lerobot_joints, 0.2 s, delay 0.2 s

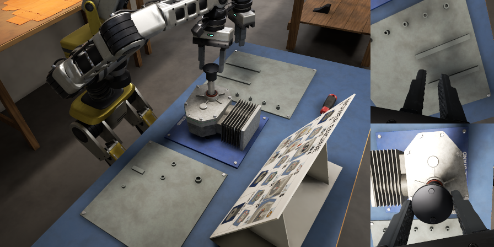R joints 128 -3 -104 70 -54 99 151, 410 40 1052, 2 -18 -98, -99 -12 0, 52. L joints 109 61 -85 104 -75 109 -82, 404 291 1013, 0 0 -100, -78 62 0, 18. Torso joints 315. Base. Camera 770 -687 1577, -40 61 -68, 87 49 -7
{"right_j1.pos": 127.8, "right_j2.pos": -3.3, "right_j3.pos": -104.1, "right_j4.pos": 70.3, "right_j5.pos": -54.1, "right_j6.pos": 98.9, "right_j7.pos": 151.5, "right_grip.pos": 48, "left_j1.pos": 109.1, "left_j2.pos": 60.8, "left_j3.pos": -84.7, "left_j4.pos": 104.0, "left_j5.pos": -74.9, "left_j6.pos": 109.0, "left_j7.pos": -82.4, "left_grip.pos": 17, "t1.pos": 315.4, "forward.pos": 0.0, "left.pos": 0.0, "turn_left.pos": 0.0}

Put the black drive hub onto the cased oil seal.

{"right_j1.pos": 126.0, "right_j2.pos": -2.6, "right_j3.pos": -105.1, "right_j4.pos": 74.0, "right_j5.pos": -55.4, "right_j6.pos": 95.5, "right_j7.pos": 152.9, "right_grip.pos": 39, "left_j1.pos": 109.1, "left_j2.pos": 60.8, "left_j3.pos": -84.7, "left_j4.pos": 104.0, "left_j5.pos": -74.9, "left_j6.pos": 109.0, "left_j7.pos": -82.4, "left_grip.pos": 17, "t1.pos": 315.4, "forward.pos": 0.2, "left.pos": 0.0, "turn_left.pos": 0.0}
